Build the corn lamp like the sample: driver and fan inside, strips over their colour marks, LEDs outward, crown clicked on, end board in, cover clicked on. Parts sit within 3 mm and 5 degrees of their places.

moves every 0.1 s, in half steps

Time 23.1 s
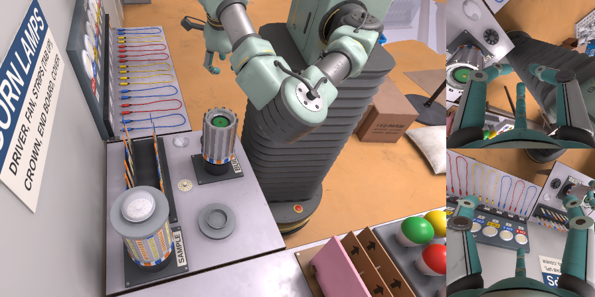C548 R465552457500600500510500401142t500418647i571541647m429541647e507515509 L509595410511593536479467592036t500526647i522487647m477487646e537568335

L485490514475510509500e472428530
L486490509475508509500e479426527
L486490504476508511500e486432523
L488488500478506509500e489438524
L490488499479504508500e490442525
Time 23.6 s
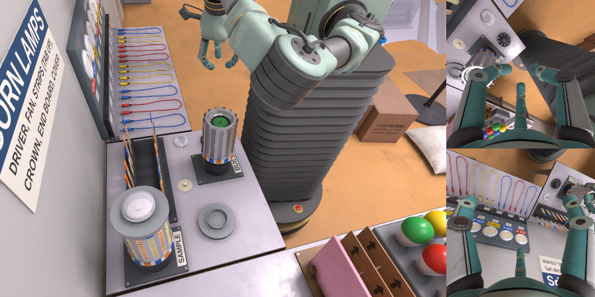C548 R465552457500600500510500401142t500418647i571541647m429541647e507515509 L505593411507598519486482597036t500526647i522487647m477487646e533553340

L491488496481502507500e496448519
L491490496481502507500e496450519
L491490494483502506500e499454517
L492490495484502505500e497460518
L494490494487502506500e501466513
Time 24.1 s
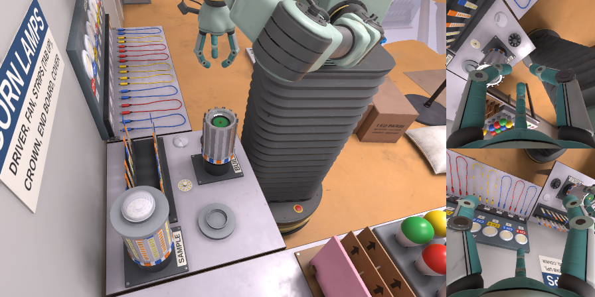C548 R465552457500600500510500401142t500418647i571541647m429541647e507515509 L503592410503600506489494599036t500526647i522487647m477487646e532543344

L495490496489500505500e500474512
L497492495490500504500e501478509
Le500484507
hold
L501496502498500501500
